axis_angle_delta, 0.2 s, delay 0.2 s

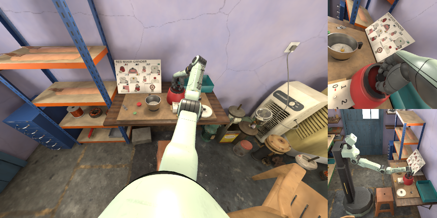R 849 -112 153, 1 1 -100, 70 71 2, 28, tips 20 32 149, 31 79 150, 8 79 150, -13 49 80. Base. Head 0 46. Camera 110 0 665, 70 0 -72, 0 -100 0

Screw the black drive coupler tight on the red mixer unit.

position: 0.1 0.0 -0.1; rotation: 0.00 0.01 -1.00 20.2; gripper: 1.0; thumb: 0.1 1.0 -0.2; index: -0.1 -0.4 -0.1; middle: 0.0 -0.4 -0.1; ring: 0.0 0.0 -0.4
base: 0.0 0.0 0.0
head: -0.1 0.0
